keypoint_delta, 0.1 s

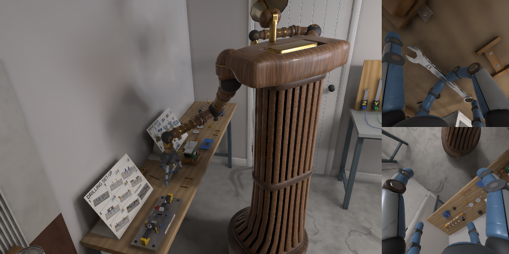R 424 664 2078, 0 100 0, -94 0 33, 195, tips 0 -110 179, 109 0 179, 0 109 179, -109 0 179. L -229 1165 1585, 0 100 0, 97 0 -24, 11, tips 0 15 162, 134 0 168, 0 -16 163, -127 0 171. Base. Camera 1195, -4 46 89, 100 8 0

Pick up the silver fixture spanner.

R501500500500500500500500500 L493471470491499503512499497t500497498i497500502m500506496r508500505 B500500500
